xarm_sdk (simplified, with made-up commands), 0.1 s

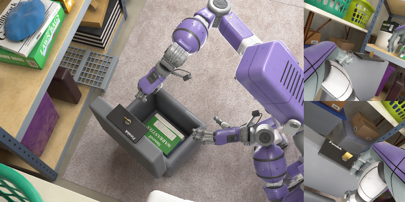R 550 -356 653, 11 -13 -99, 98 19 8, 34, tips 15 22 124, 24 71 125, 6 72 125, -10 40 66. L 398 -169 586, 35 -80 -48, -93 -22 -30, 96, tips 15 12 123, 21 -106 124, 4 -106 125, -13 -107 122. Camera 722 249 1902, -12 -42 -90, -91 41 -7
right.set_servo_cartesian([550.2, -355.7, 652.5, 175.4, 8.7, 100.3])
right.set_gripper_position(300)
right.move_thumb(15.1, 22.4, 124.4)
right.move_index(23.5, 71.1, 125.2)
right.move_middle(5.9, 71.6, 125.1)
right.move_ring(-9.9, 40.2, 66.0)
left.set_servo_cartesian([398.3, -169.4, 586.2, -147.9, -55.3, -104.1])
left.set_gripper_position(850)
left.move_thumb(15.1, 12.0, 123.1)
left.move_index(21.1, -105.7, 124.2)
left.move_middle(4.0, -106.3, 125.3)
left.move_ring(-12.5, -106.9, 121.6)

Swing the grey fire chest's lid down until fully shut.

right.set_servo_cartesian([556.0, -359.5, 655.6, 175.2, 9.8, 100.3])
right.move_thumb(15.0, 22.3, 124.4)
right.move_index(23.5, 70.8, 125.2)
right.move_middle(5.9, 71.2, 125.2)
right.move_ring(-9.6, 40.2, 66.2)
left.set_servo_cartesian([398.5, -169.3, 586.0, -147.9, -55.3, -104.1])
